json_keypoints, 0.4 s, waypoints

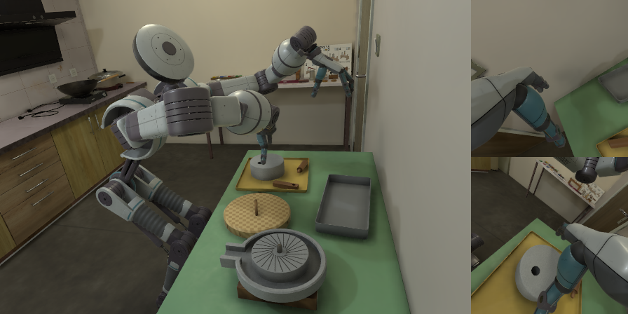R 536 58 93, -1 0 -100, -15 99 1, 119, tips 21 -44 130, 30 159 130, 6 160 132. L 798 230 307, 0 0 -100, -100 0 0, 119, tips 22 14 152, 30 -130 154, 6 -130 154. Camera 841 -1159 678, -31 85 -42, 95 29 -10
{"right": {"points": [537.4, 57.2, 212.5, 546.2, -11.1, 92.1, 526.0, 126.5, 92.9], "thumb": [21.2, -44.5, 129.9], "index": [30.2, 159.5, 130.2], "middle": [5.9, 160.1, 131.7]}, "left": {"points": [797.8, 230.3, 426.9, 728.3, 230.3, 307.0, 867.3, 230.3, 306.9], "thumb": [21.5, 13.6, 151.9], "index": [29.9, -129.6, 153.6], "middle": [5.8, -130.1, 154.5]}}

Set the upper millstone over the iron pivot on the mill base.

{"right": {"points": [538.5, 57.3, 202.7, 547.1, -11.1, 82.4, 527.2, 126.4, 83.0], "thumb": [21.9, -32.3, 140.3], "index": [30.1, 148.2, 141.6], "middle": [5.9, 148.6, 142.3]}}
